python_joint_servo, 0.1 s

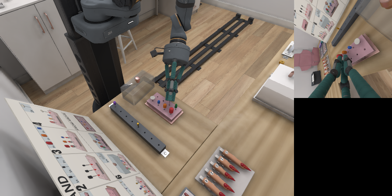R joints -26 12 47 139 -130 65 20, 566 -71 68, 43 -67 -60, -89 -20 -41, 7. Torso joints 713. Base. Camera 805 -410 577, -46 42 -78, 71 70 -4
arm.servo_j([-0.453, 0.205, 0.822, 2.425, -2.268, 1.130, 0.353])
arm.gripper.move(0.007)
torso.move(0.713)
base.move(0.000, 0.000, 0.000)

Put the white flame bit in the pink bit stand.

arm.servo_j([-0.449, 0.201, 0.839, 2.429, -2.290, 1.139, 0.380])
arm.gripper.move(0.000)
